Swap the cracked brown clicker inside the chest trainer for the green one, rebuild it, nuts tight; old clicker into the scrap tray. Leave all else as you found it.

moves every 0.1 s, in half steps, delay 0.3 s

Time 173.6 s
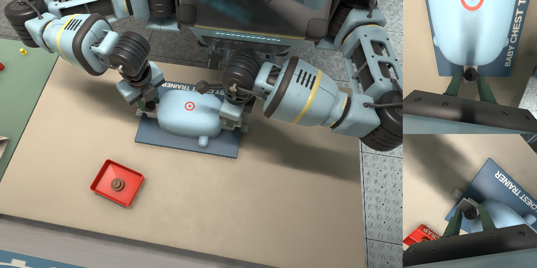C568 R457672345500600500577500564037e389628379 L516672332500600500538500592035e588624307

R464430525 L541430514
R458442528 L548440516
R464460525 L541460514e533470509
R479480514 L523482508e517482507
R492496503500500500500
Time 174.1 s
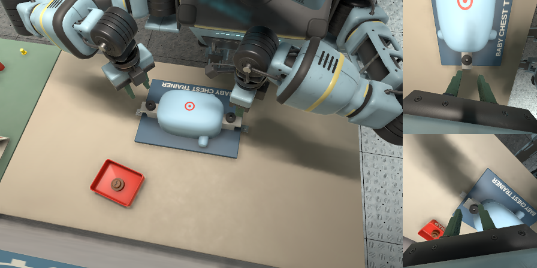C568 R450656349500600500577500564037e387624387 L524656335499600499538501592035e595616308

hold
R500500500
hold
hold
L500500500
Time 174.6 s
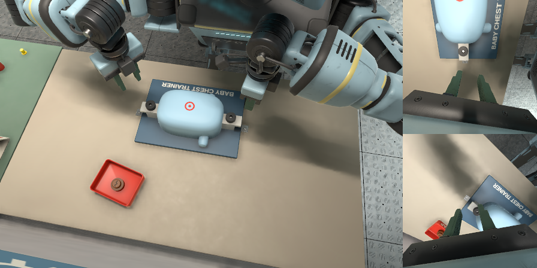C568 R447654351500600500577500564037e386624390 L526654336500600500538500592035e597614309

hold
hold
hold
hold
hold
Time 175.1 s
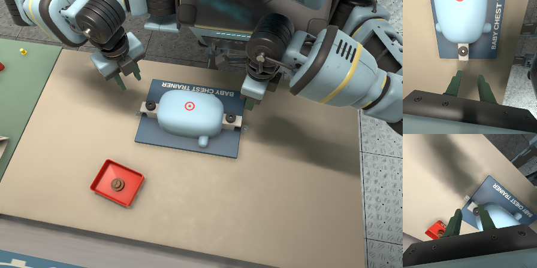C568 R447654351500600500577500564037e386624390 L526654336500600500538500592035e597614309

hold
hold
hold
hold
hold
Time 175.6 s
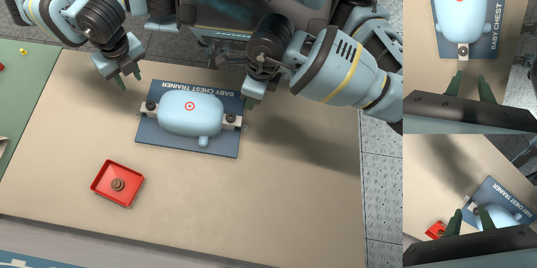C568 R447654351500600500577500564037e386624390 L526654336500600500538500592035e597614309

done
